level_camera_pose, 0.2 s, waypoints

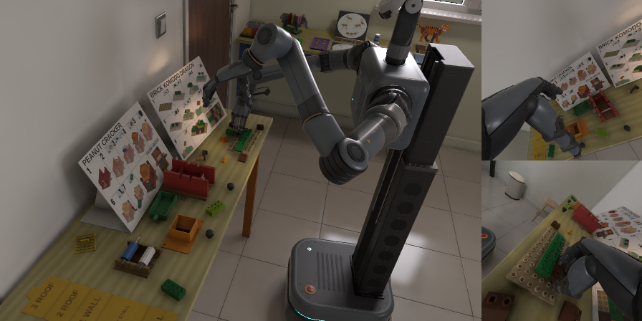R 67 950 1539, -3 100 -5, -34 -6 -94, 24, tips 16 27 123, 26 69 125, 6 67 124, -14 43 57. L 4 554 1046, 0 100 0, 99 0 -12, 96, tips 17 13 122, 29 -106 123, 6 -107 125, -18 -107 121. Camera 977, 4 59 81, 100 -7 0
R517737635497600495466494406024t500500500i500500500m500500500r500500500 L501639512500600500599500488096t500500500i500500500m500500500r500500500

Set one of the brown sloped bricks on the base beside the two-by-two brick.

R517737635497600495466494406027t500498500i500501500m500501500
